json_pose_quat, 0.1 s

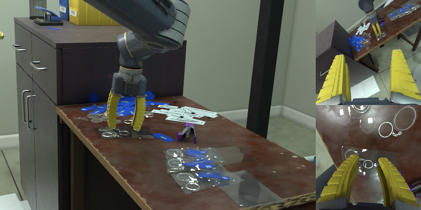R 663 11 16, -7 6 -100, 71 -70 -9, 50. L 448 288 219, 70 -54 -46, -70 -62 -35, 110. Camera -325 -728 450, 81 51 -28, 55 -84 5
{"right": {"position": [0.663, 0.011, 0.016], "rotation": [0.042, -0.921, -0.387, 0.018], "gripper": 0.050}, "left": {"position": [0.448, 0.288, 0.219], "rotation": [0.066, 0.736, -0.432, 0.518], "gripper": 0.110}}

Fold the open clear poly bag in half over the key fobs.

{"right": {"position": [0.663, 0.011, 0.015], "rotation": [0.041, -0.921, -0.387, 0.018], "gripper": 0.049}}
